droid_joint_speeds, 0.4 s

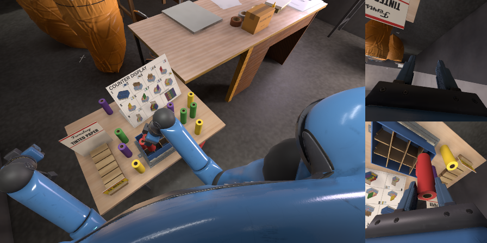R joints -29 3 124 12 -106 -24, 421 20 1106, 21 34 -92, -85 53 0, 40. L joints 32 -3 133 0 -78 0, 474 458 1189, 68 41 -60, -52 86 0, 47. Torso joints 845. Base. Camera 94 -22 1755, 48 -17 -86, -34 -94 0

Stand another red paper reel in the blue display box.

[-0.09, 0.00, -0.14, 0.00, 0.13, -0.08, 0.68, 0.00, 0.00, 0.00, 0.00, 0.00, 0.00, 0.50, 0.000, 0.000, 0.000, 0.000]
